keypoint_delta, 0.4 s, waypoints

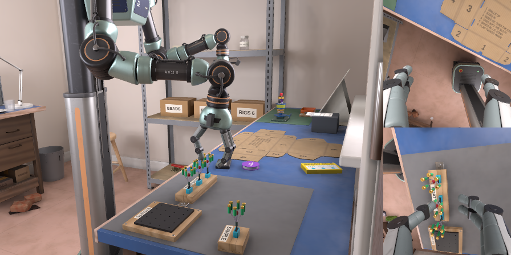R 46 294 910, -12 99 6, 89 14 -44, 42, tips 0 -30 144, 12 29 147, -12 29 147. L 141 180 1610, 0 100 0, -6 0 -100, 126, tips 0 75 145, 12 -74 147, -12 -74 147. Base. Camera 389, -1 22 98, 100 3 0

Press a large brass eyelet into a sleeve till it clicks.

R511489521497500501505500497t500501502i500500500m500500500 L501500497500499501500499501 B500500500
